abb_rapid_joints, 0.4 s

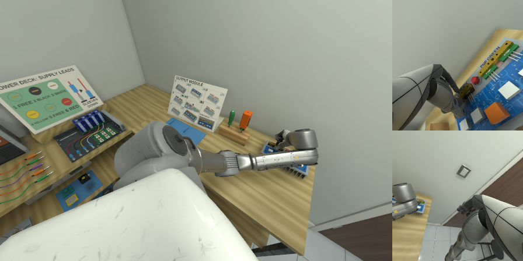R joints 95 49 -59 109 -108 96 -104, 560 -48 405, 0 0 -100, 100 0 0, 104, tips 9 -10 133, 25 112 135, 7 113 135, -11 113 131. L joints 37 12 -20 76 -17 -92 40, 724 288 63, -13 32 -94, -90 -43 -2, 7, tips 17 -34 122, 18 -68 124, 7 -47 79, -11 -44 71. Torso joints 758. Base. Head 63 45. Camera 94 73 659, 32 63 -70, 89 -46 0
T_ROB_R: MoveAbsJ [94.7,49.3,-58.6,108.5,-108.3,96.5,-103.7], vmax, fine, tool0;
T_ROB_R: g_MoveTo 103.7;
T_ROB_R: Set_thumb [8.8,-9.9,133.1];
T_ROB_R: Set_index [24.9,112.2,134.9];
T_ROB_R: Set_middle [6.5,112.7,135.3];
T_ROB_R: Set_ring [-11.4,113.1,131.4];
T_ROB_L: MoveAbsJ [36.6,12.2,-20.2,76.1,-16.6,-92.5,40.3], vmax, fine, tool0;
T_ROB_L: g_MoveTo 6.7;
T_ROB_L: Set_thumb [16.9,-34.2,122.5];
T_ROB_L: Set_index [18.2,-67.6,124.1];
T_ROB_L: Set_middle [7.1,-46.6,79.5];
T_ROB_L: Set_ring [-10.9,-43.7,71.0];
Set_torso [757.8];
Set_base [0.0,0.0,0.0];
Set_head [62.9,44.6];

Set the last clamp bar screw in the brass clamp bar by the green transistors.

T_ROB_L: MoveAbsJ [36.8,12.6,-19.6,78.6,-16.3,-94.3,38.6], vmax, fine, tool0;
T_ROB_L: Set_thumb [16.6,-34.8,122.4];
T_ROB_L: Set_index [18.1,-66.9,124.0];
T_ROB_L: Set_middle [7.0,-46.6,80.0];
T_ROB_L: Set_ring [-10.9,-43.7,71.3];
